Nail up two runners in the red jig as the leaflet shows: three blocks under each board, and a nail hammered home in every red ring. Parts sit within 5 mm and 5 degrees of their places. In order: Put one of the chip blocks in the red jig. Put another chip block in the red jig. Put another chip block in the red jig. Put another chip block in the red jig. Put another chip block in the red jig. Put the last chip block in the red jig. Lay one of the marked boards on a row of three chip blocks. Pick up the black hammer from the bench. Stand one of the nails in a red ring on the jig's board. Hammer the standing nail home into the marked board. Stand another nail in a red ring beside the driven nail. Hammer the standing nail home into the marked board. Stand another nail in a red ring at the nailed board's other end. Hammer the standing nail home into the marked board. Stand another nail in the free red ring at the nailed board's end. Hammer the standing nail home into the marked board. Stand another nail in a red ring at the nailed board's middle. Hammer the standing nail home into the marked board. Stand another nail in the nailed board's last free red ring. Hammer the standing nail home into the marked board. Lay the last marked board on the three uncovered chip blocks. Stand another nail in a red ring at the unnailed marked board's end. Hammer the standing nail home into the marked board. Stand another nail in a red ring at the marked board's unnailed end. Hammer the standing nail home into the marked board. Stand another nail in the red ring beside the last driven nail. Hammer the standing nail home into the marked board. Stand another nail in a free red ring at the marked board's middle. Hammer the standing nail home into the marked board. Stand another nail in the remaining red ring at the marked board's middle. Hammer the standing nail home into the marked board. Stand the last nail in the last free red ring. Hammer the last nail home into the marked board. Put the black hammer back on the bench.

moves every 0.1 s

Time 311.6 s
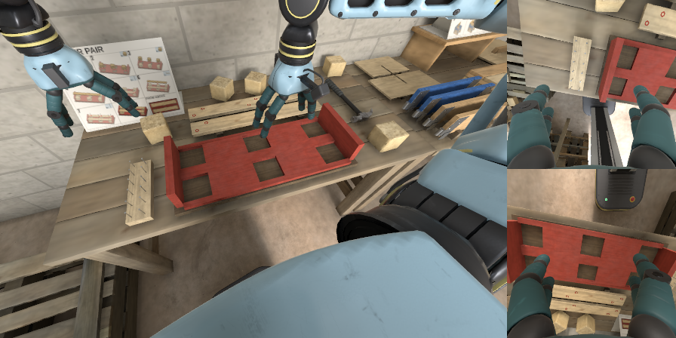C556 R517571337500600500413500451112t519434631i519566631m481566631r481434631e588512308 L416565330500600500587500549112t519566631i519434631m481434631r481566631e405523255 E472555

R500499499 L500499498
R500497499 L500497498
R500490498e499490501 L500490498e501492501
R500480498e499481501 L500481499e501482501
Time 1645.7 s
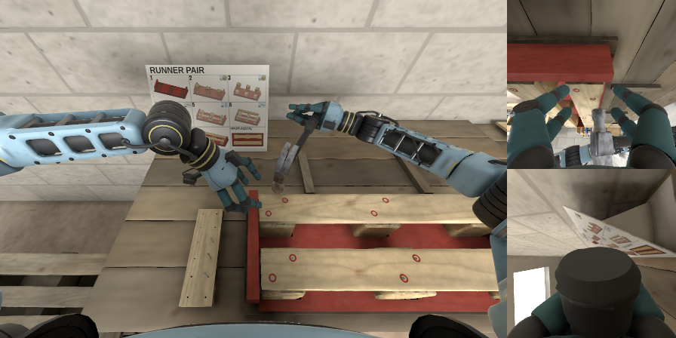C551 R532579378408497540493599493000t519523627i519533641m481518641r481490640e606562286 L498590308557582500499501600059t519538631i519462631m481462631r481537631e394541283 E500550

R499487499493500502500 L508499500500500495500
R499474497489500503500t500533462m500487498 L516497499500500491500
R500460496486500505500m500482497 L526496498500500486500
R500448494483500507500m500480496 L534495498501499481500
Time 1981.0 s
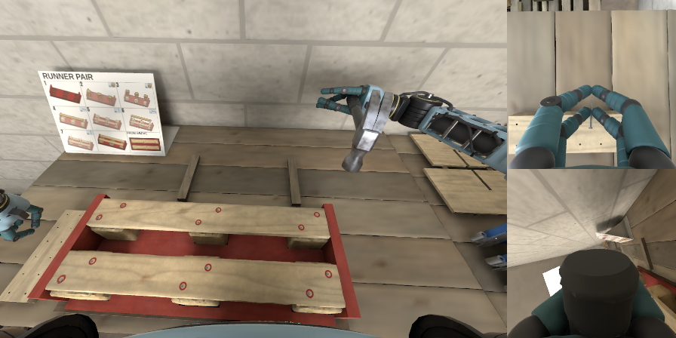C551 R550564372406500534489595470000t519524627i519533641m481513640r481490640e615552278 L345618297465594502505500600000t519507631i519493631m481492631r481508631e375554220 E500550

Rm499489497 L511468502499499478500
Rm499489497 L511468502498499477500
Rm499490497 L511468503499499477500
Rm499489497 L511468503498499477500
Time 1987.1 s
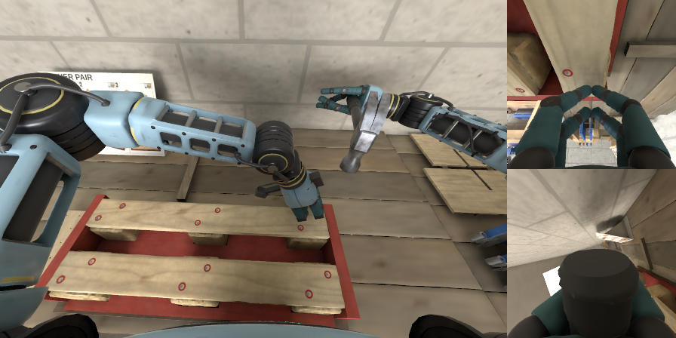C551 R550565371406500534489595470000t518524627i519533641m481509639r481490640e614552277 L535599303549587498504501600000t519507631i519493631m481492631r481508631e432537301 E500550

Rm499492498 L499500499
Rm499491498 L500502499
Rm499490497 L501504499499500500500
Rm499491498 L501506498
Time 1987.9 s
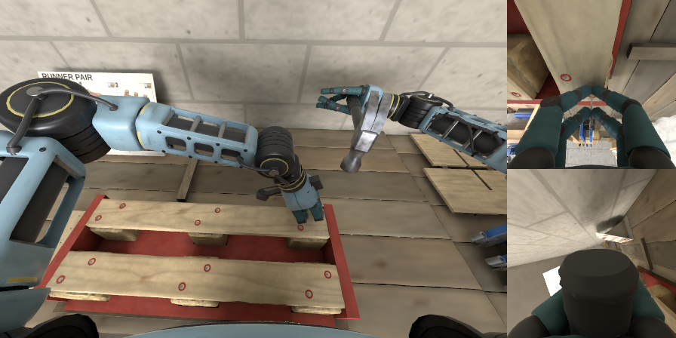C551 R550565371406500534489595470000t519524627i519533641m481509639r481490640e614552277 L536602303549587497504502600000t519507631i519493631m481492631r481508631e433538301 E500550

Rm499493498
Rm499492498
Rm499492498
Rm499491498
Rt500532464m499491498
Rm499491498
Rm499492498
Rm499492499
Rm499492499
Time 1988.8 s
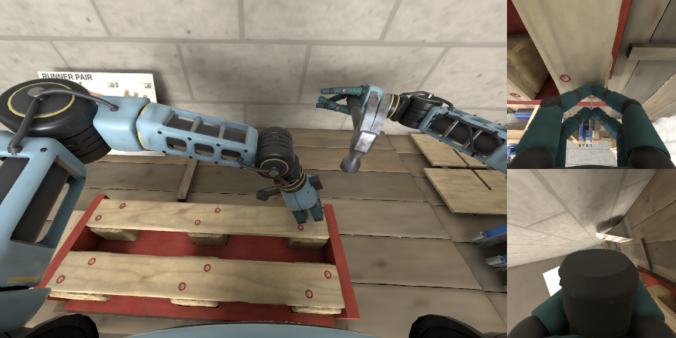C551 R550565371406500534489595470000t519524627i519533641m481510640r481490640e614552278 L536602303549587497504502600000t519507631i519493631m481492631r481508631e433539301 E500550

R499498498m499492498
R500497496m499489498
R500513496500500498500m499488497
R497573498520501490500m499487497e490531511
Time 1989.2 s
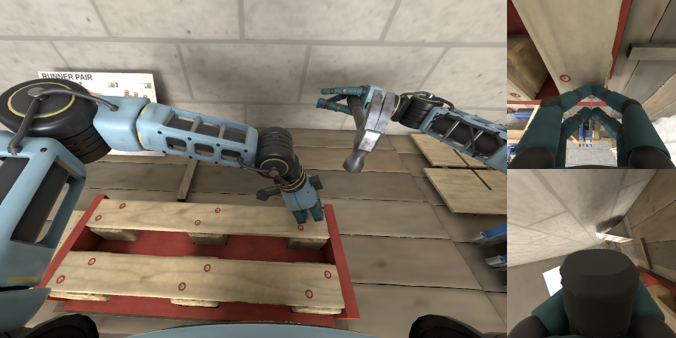C551 R550565371406500534489595471000t519524627i519533641m481513640r481490640e615552277 L536602303549587497504502600000t519507631i519493631m481492631r481508631e434539302 E500550

R495613500532501485500m499488497e479550518
R496556499514501493500m499492498e491523508
R500462497485500505500m499492498e507482494
R502412495472500510500m499496499e516460487
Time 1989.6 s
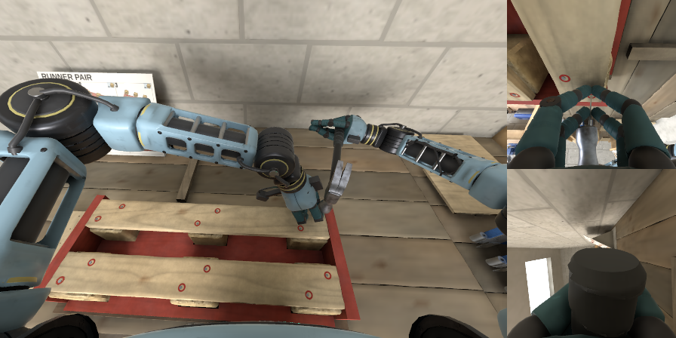C551 R550584371406500535496599490000t519523627i519533641m481508639r481490640e612560279 L535603303549587496504502600000t519507630i519493631m481490632r481507630e433538301 E500550

R502422494474499509500m499495499e509467493
R501456497482499505500m499493499e503481498
Rm499494499e499492501
Rm499492498
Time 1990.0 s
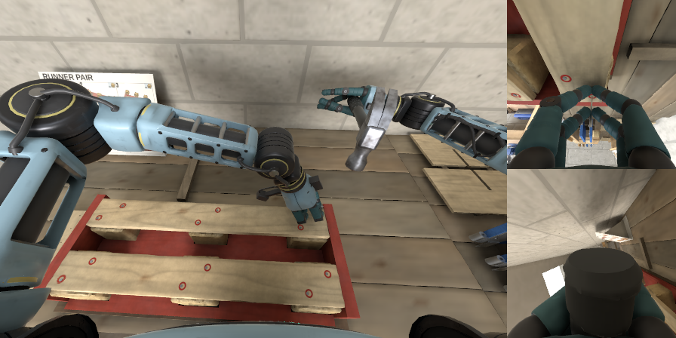C551 R551564371406500534489595470000t519524627i519533641m481512640r481490640e615552277 L536602303549587497504502600000t519507630i519493631m481492631r481508631e434539302 E500550

Rm499494499 L499499499
Rm499493499
Rm499491498
Rm499491498
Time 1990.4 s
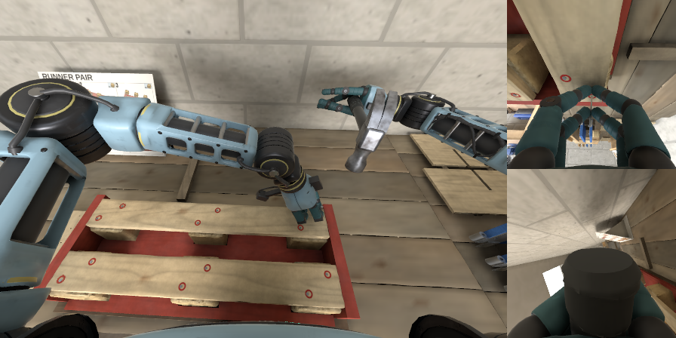C551 R551564371406500534489595470000t519524627i519533641m481514640r481490640e615552277 L536603303549587497504502600000t519507631i519493631m481491631r481508631e433539302 E500550

R498498498m499491498
Rm499490498
R498497498m499489498
Rm499488497
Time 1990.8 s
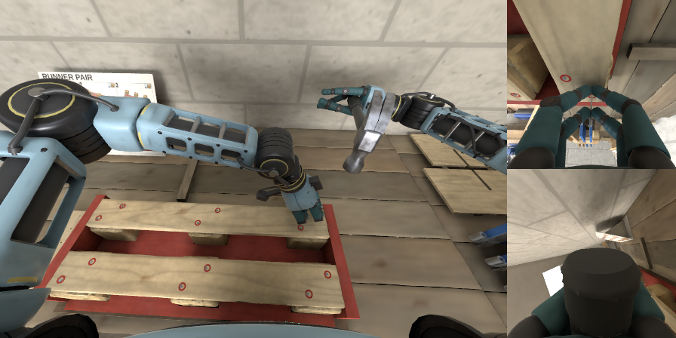C551 R551564371406500534489595470000t519524627i519533641m481513640r481490640e615552277 L536603303549587497504502600000t519507631i519493631m481491631r481508631e433539302 E500550

Rm499490498
Rm499490498
R498499499m499490497
R496543500509501494500m499490498e494516507
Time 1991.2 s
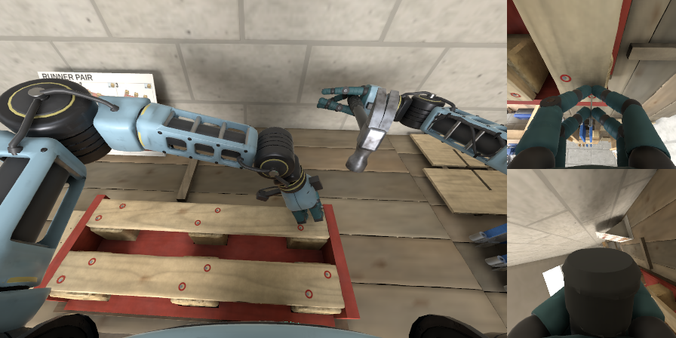C551 R550564371406500534489595470000t519523627i519533641m481513640r481490640e615552277 L536603303549587497504502600000t519507631i519493631m481491631r481508631e433539302 E500550

R493611502530501486500m499490498e479548519
R494599500526501488500m499491497e482542516
R498510498499501499500m499492498e499503502
R501430496476500508500m499492498e513467491
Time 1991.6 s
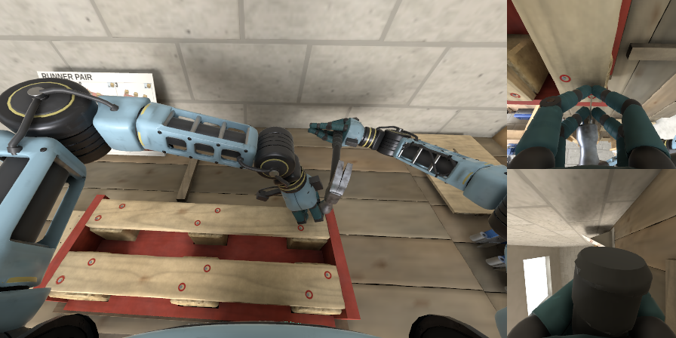C551 R549591371406500535498600496000t519524627i519533641m481505639r481490640e611562280 L536602303549587497504502600000t519507630i519493631m481490632r481508631e433538301 E500550

R502412493471500509500m499495498e515460488
R501439495477500507500m499491498e507473494
R501470498m499493498e502486499
Rm499495498e499494502
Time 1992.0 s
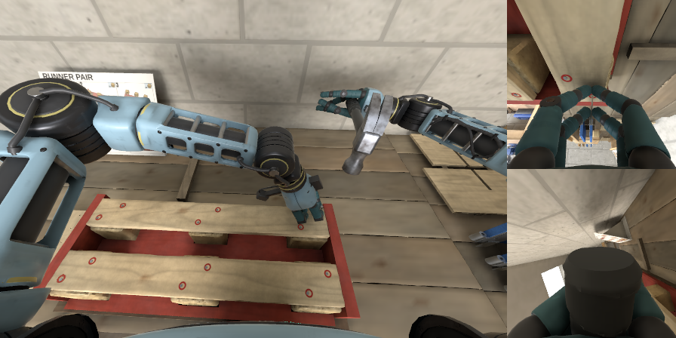C551 R550565371406500534489595470000t519523627i519533641m481508639r481490640e615552277 L536602303549587497504502600000t519507631i519493631m481492631r481508631e434539302 E500550

Rm499494498
Rm499493498
R498498498m499495499
R497541499510500495500m499495499
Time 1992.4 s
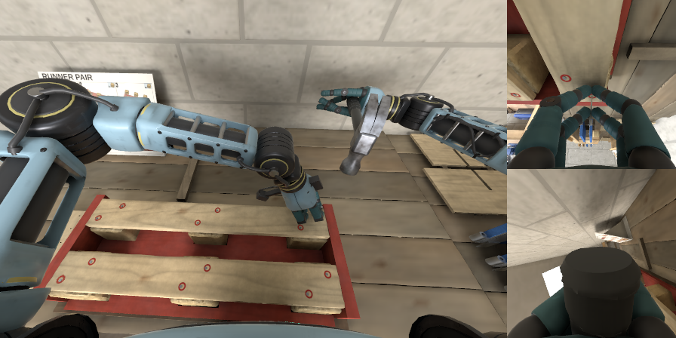C551 R550565371406500534489595470000t519523627i519533641m481509639r481490640e615551277 L536602303549587497504502600000t519507631i519493631m481491631r481508631e433538302 E500550

R495607500531501486500m499495499e481549517
R496595498526501488500m499495499e484542514
R500507496499500499500m499496500e500502500
R502429494476500508500m499497500e514467490
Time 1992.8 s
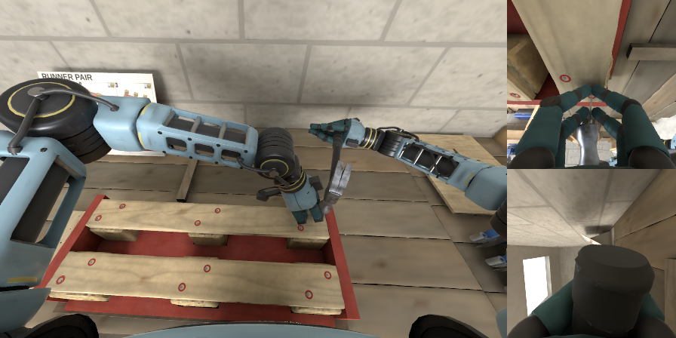C551 R550589371406500534497600493000t519524627i519533641m481506639r481490640e611562279 L535603303549587497504502600000t519507630i519493631m481489632r481507630e433538301 E500550

R502412493472500510500m499498500e515461487
R501440495477500507500m499493499e507474494
R500471498m498495499e501488500
Rm498494499e499495503
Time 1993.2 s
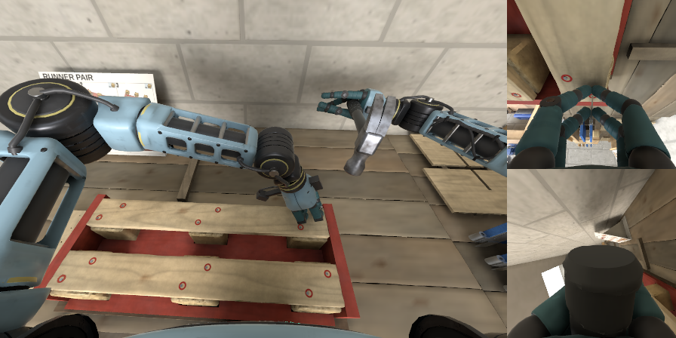C551 R551566370406500534489595470000t519523627i519533641m481513640r481490640e615552277 L536602303549587497504502600000t519507631i519493631m481492631r481508631e434539302 E500550

Rm498493499
R498497498m498492498
Rm498491498
Rm498491498 Lt500501500i500500499m500502499r500499500
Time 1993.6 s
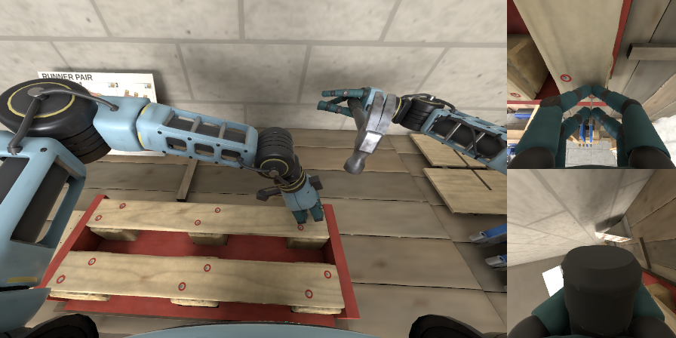C551 R551565370406500534489595470000t519523627i519533641m481515640r481490640e615552276 L536602303549587497504502600000t519507631i519493631m481491631r481508631e433538302 E500550

Rm498491498 Lt500503500i500497500m500499499r500502500
Rm499488497 Lt500506500i500494500m500496499r500505500
Rm499489497 Lt500506501i500494501m500495500r500506501
Rm499489497 Lr500505500
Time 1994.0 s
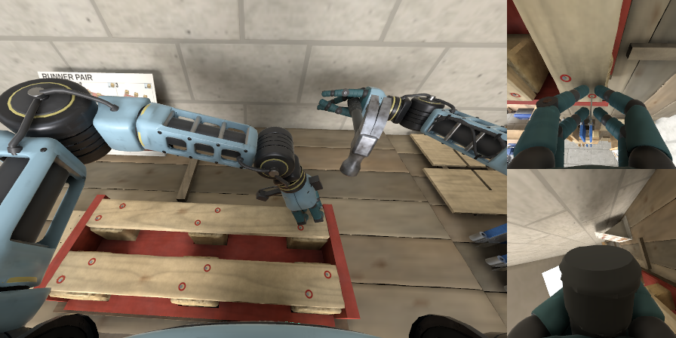C551 R551565370406500534489595470000t519523627i519533641m481510639r481490640e615552276 L536602303549587497504502600008t519512631i519488631m481488631r481511631e433539301 E500550

Rm499491498
Rm499493498 L491498499t500515500i500487500m500487500r500513500
Rm499493499 L480495499500500499500t500529499i500476500m500476500r500524500
R499500498497500500500m499492498 L464490500501500496500t500528498i500478500m500478500r500522500
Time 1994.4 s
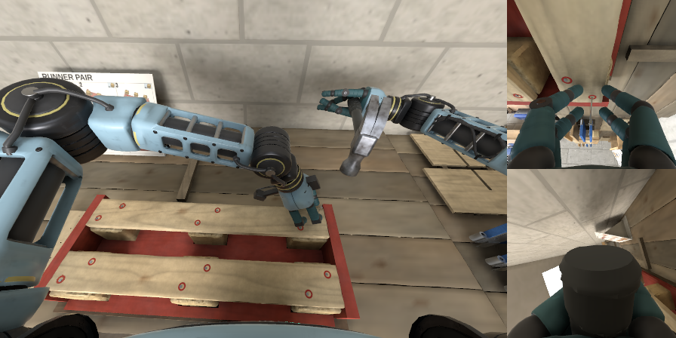C551 R551565370406500534489595470000t519523627i519533641m481509639r481490640e615552276 L533602303549587497503502600034t519527632i519477632m481476631r481524631e431538301 E500550

R500503498498501499500m499492498 L451484501501499491500t500513500
R502508498502503497500m499491498 L455485500501500491500t500501501
R505514499505504495500m499490498 L472490499501500494500t500497501
R508519499508506494500m499491498
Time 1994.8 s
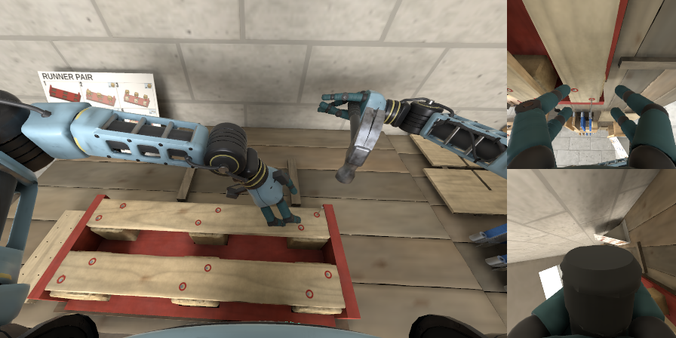C551 R552568370407500537491597477000t519523627i519533641m481509639r481490640e617553275 L520597303557582499503500600060t519539631i519463631m481463631r481537631e413539296 E500550

R511523500510506493500m498492498
R508519499508505494500m498492498
Rm498493498 L499500499t500499500
Rm498492498
